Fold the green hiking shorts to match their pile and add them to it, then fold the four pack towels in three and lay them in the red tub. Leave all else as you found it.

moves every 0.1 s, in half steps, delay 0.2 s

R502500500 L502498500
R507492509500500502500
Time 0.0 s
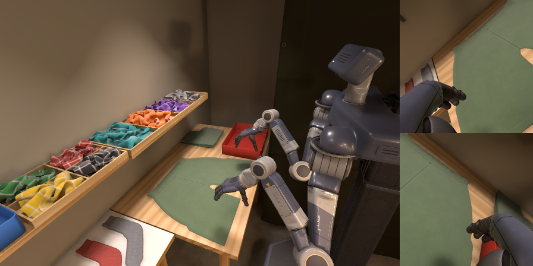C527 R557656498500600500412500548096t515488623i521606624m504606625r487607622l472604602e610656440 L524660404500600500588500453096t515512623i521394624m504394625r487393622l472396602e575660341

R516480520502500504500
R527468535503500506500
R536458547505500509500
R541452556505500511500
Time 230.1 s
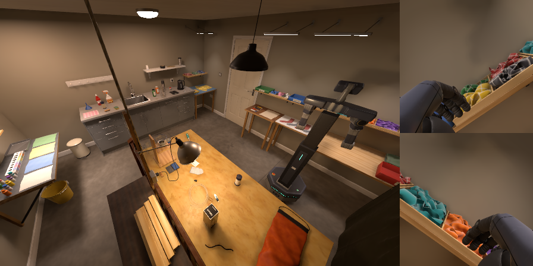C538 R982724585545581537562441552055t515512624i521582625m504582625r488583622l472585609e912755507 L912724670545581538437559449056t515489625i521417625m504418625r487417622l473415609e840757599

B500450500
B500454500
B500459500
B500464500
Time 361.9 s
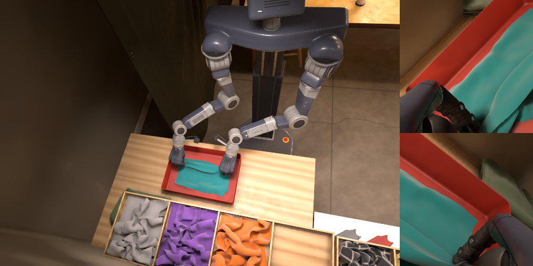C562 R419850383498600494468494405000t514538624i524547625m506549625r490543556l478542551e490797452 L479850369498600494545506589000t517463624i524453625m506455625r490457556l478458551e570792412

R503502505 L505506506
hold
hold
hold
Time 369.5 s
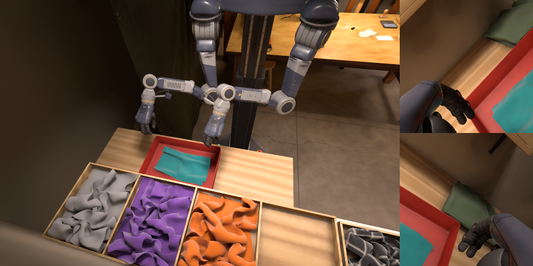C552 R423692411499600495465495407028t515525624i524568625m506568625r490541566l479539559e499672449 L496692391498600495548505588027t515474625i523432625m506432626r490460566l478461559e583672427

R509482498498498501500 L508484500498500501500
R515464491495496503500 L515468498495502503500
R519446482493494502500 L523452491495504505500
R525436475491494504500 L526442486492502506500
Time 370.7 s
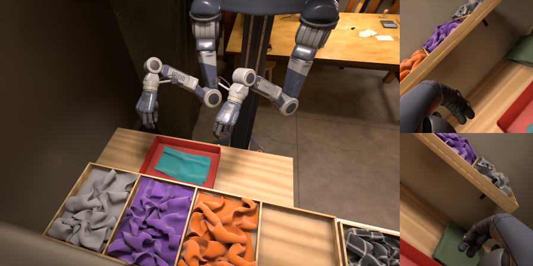C552 R437660394495597477478476405028t515525624i524568625m506568625r490541566l479539559e499665435 L509661379488597480552523582027t515474625i523432625m506432626r490460566l478461559e585671423

R546442448500486500500e499464454 L534440457500506498500
R548444448500486500500 L532444454500506498500
R550446449502486499500 L531446452502506499500
R551448447502486499500 L531448450502506499500
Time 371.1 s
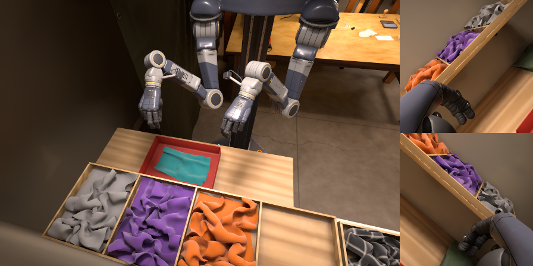C552 R447646383497597476488475404028t515525624i524568625m506568625r490541566l479539559e499658425 L516648370486597480556525579027t515474625i523432625m506432626r490460566l478461559e582666413

R550450442502486500500 L530448446500508500500
R550454440502488500500 L529450443500508500500
R552458441500488500500 L525454440502506499500
R551460438500486500500 L524458438502506499500
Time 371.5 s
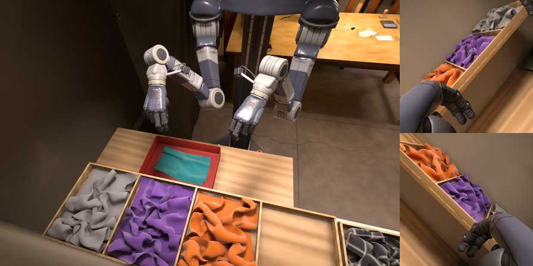C552 R458635370499598478498478403028t515525624i524568625m506568625r490541566l479539559e501650417 L523637357486597481560524576027t515474625i523432625m506432626r490460566l478461559e580659402

R550466434500486500500e517462473 L520462435500506498500
R548470432502486500500e518462476 L519466433500506498500
R547476427506486501500 L514472429503508497500
R544482424508486502500 L508478426505508495500
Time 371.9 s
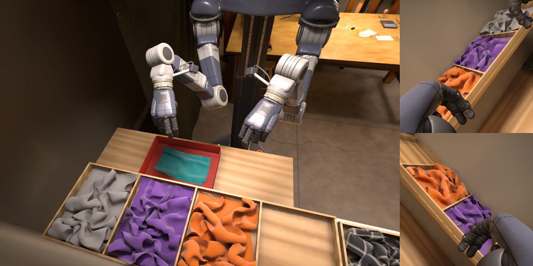C552 R469628355502598479508479403028t515525624i524568625m506568625r490541566l479539559e504642411 L527628343487598484565521573027t515474625i523432625m506432626r490460566l478461559e580649392

R540486421510486502500 L503484424508506494500
R537486421512488503500 L497486423508504492500
R531488419512488503500 L495488422509504490500
R529490419510488502500 L492490424509506490500
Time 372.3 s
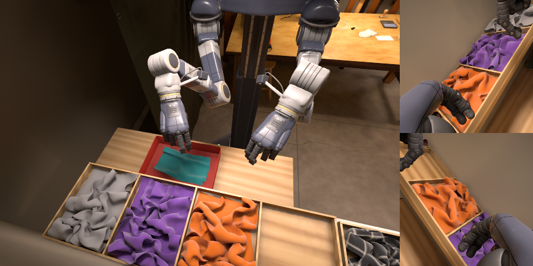C552 R479624338502599487519487403028t515525624i524568625m506568625r490541566l479539559e504631405 L529624326490599490570514571027t515474625i523432625m506432626r490460566l478461559e580636383

R526492420510490502500 L491492430506506491500
R524494428508492502500 L489494435506504493500
R518496445506492501500 L490496450503502495500
R512498462504494501500 L492496467501502496500
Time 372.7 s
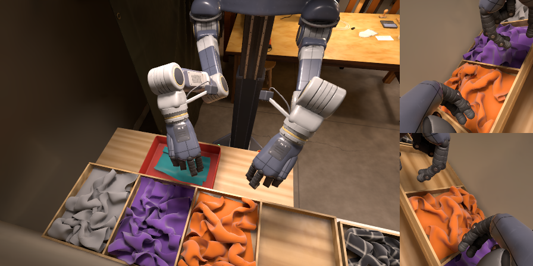C552 R485622319500600497528498404028t515525624i524568625m506568626r490541566l479539559e500615400 L527622309498600498573503568027t515474625i523432625m506432626r490460566l478461559e578619377

R504498483 L496498484
hold
hold
hold
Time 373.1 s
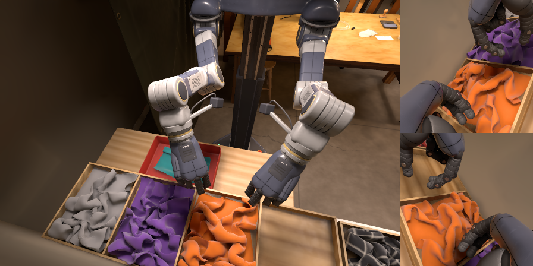C552 R487622312499600501531501405028t515525624i524568625m506568626r490541566l479539559e497609399 L526622302500600500574500567027t515474625i523432625m506432626r490460566l478461559e576612376

hold
hold
L499500504
R499498506 L499498506
hold
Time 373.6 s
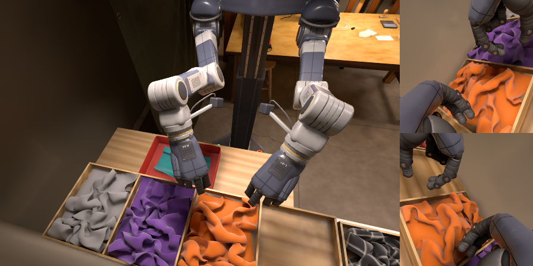C552 R487622312500600500531500405028t515525624i524568625m506568625r490541566l479539559e497609399 L526622302500600500574500567027t515474625i523432625m506432626r490460566l478461559e576612376

L500498506
hold
hold
R497500503t500498500i500502500m500502500 L500504502500496500500t500495499i500501500m500502499
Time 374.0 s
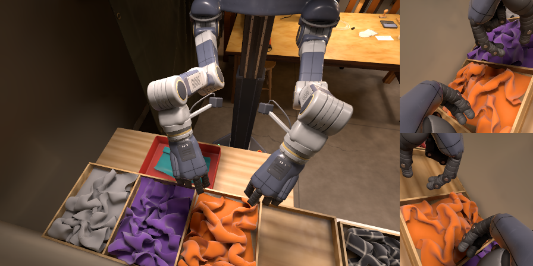C552 R487622312500600500531500405028t515525624i524568625m506568626r490541566l479539559e497609399 L526622302500600500574500567027t515474625i523432625m506432626r490460566l478461559e576613376

R493500502498502500500 L496508501500490500500t501484496i499507498m500507497r500499498l501500499
R490500499496504499500 L492510500500486500500t500495499i500501500m500502499r499500500l501500500
R486500499494506499500 L490514498500484500500t501487496i500506498m500506498r500500498l500500499
R484500498494506499500 L491518496500482500500t499506502i501500501m500500502r500500501l500500501
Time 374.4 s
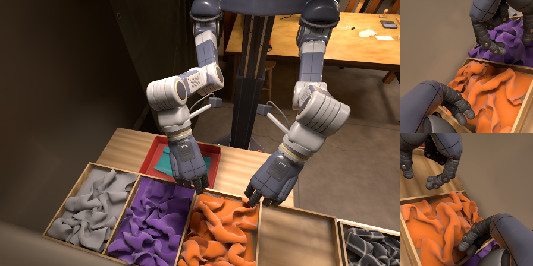C552 R486622312500600499530499405031t515524624i524570625m506570626r490541566l479539559e497610399 L525623302500600500571500571014t516465623i523436624m506436624r490460565l479461559e576614376

R484500498494506499500 L490522498500480500500t500498500i500502500m500502500r500499500l500499500
R484500498494506499500 L492524498500480500500t501489496i499506499m499506498r500499498l500499498
R484500498494506499500 L492524498500480500500t500505501i500499500m500499500r500500501l500500501
R484500498496506499500 L492524498498480500500i501497501m500497502
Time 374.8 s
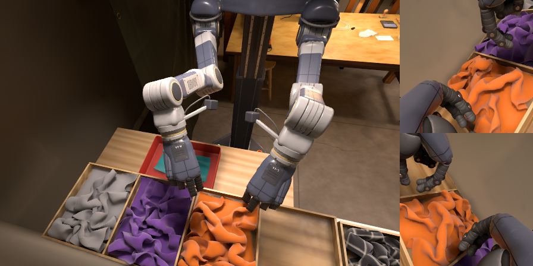C552 R482622310501600495526495404032t515523624i524570625m506570626r490541566l479539559e496611399 L523628300500600500560500580011t515464623i523438625m506438624r490459565l479460559e574617377

R486502499496506499500 L492528498498480500500l500500501
R484500496494506499500 L492530498500480500500l501500500
R484500496494506499500 L494530499500480500500
R486502499494506499500 L494530500500482500500
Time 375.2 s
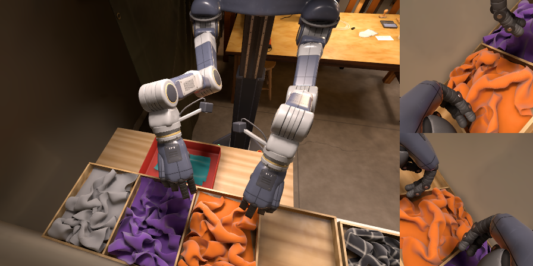C552 R479623309502600491521491403032t515523624i524570625m506570626r490541566l479539559e495613400 L521634299500600500547500589017t515469624i524436625m506436625r490460566l478461559e572620379

R488502499494506499500 L496528501500482500500t500501500
R490500499496504499500 L498524501500486500500
R494498500 L500518502500490500500
R498498501498502501500 L501508502
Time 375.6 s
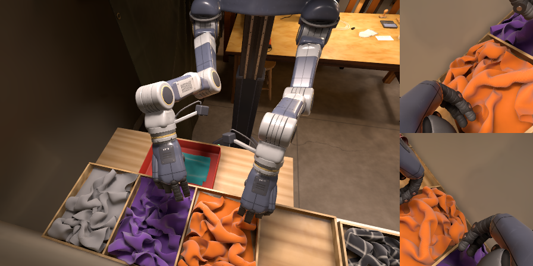C552 R476623307503599487517487402032t515523624i524570625m506570626r490541566l479539559e494614400 L519641298500600500534500594018t515470624i524436625m506436626r490460566l479461559e571623380

hold
R503498505500500500500 L501498504
hold
hold
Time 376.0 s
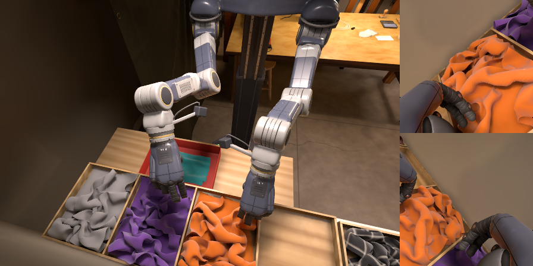C552 R475623307502599486516486402032t515523624i524570625m506570626r490541566l479539559e494615400 L519643298500600500531500595019t515470624i524436625m506436626r490460566l479461559e571623380

hold
L501516502
L501532502
L501538504
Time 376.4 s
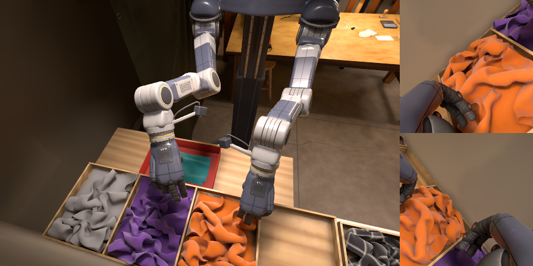C552 R475623307502599486516486402032t515523624i524570625m506570626r490541566l479539559e494614400 L519644298500600500531500595019t515470624i524436625m506436626r490460566l479461559e571624380

L501534504
L501520504
hold
hold
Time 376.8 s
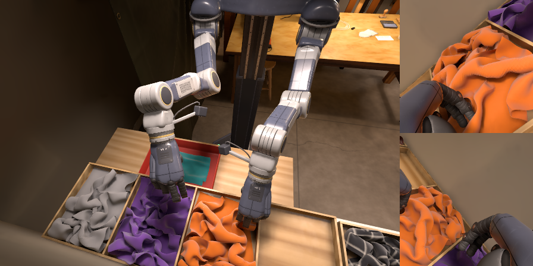C552 R475623307502599486516486402032t515523624i524570625m506570626r490541566l479539559e494614400 L519651298500600500531500595018t515470624i524436625m506436626r490460566l479461559e572628382

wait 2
R501500502 Lt500496500i500505500m500505500
hold
Li500505500m500506500
Lt500497500i500505500m500506499
Lt500497500i500505500m500506500
